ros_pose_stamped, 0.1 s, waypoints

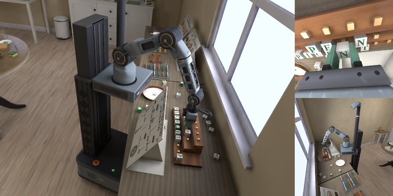R 514 -63 108, -1 0 -100, 32 -95 0, 27. Base. Camera 568 -1042 959, -25 76 -60, 92 38 10
pose: {position: {x: 0.5142, y: -0.0632, z: 0.1076}, orientation: {x: -0.987, y: -0.160, z: 0.003, w: 0.001}}
gripper: {position: 0.0274}
base: {forward: 0.0000, left: 0.0000, turn_left: 0.000}

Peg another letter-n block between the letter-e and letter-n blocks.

pose: {position: {x: 0.5143, y: -0.0621, z: 0.0934}, orientation: {x: -0.987, y: -0.160, z: 0.004, w: 0.001}}
gripper: {position: 0.0194}
base: {forward: 0.0002, left: 0.0000, turn_left: 0.000}
